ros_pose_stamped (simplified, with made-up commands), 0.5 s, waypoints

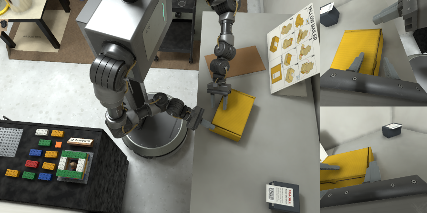R 449 -144 900, 94 -4 -34, -5 -100 0, 0. L 449 -18 887, 27 -66 -70, -91 6 -41, 54. Base. Camera 441 -595 2101, -21 36 -91, 93 36 -7
right_pose: {position: {x: 0.4485, y: -0.1442, z: 0.8997}, orientation: {x: 0.817, y: -0.019, z: 0.576, w: 0.014}}
right_gripper: {position: 0.0000}
left_pose: {position: {x: 0.4494, y: -0.0184, z: 0.8868}, orientation: {x: 0.577, y: -0.719, z: 0.372, w: 0.109}}
left_gripper: {position: 0.0543}
base: {forward: 0.0000, left: 0.0000, turn_left: 0.000}

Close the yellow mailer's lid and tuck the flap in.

right_pose: {position: {x: 0.4372, y: -0.1776, z: 0.9269}, orientation: {x: 0.818, y: -0.018, z: 0.575, w: 0.015}}
left_pose: {position: {x: 0.4465, y: -0.0188, z: 0.8752}, orientation: {x: 0.578, y: -0.719, z: 0.371, w: 0.110}}
left_gripper: {position: 0.0540}
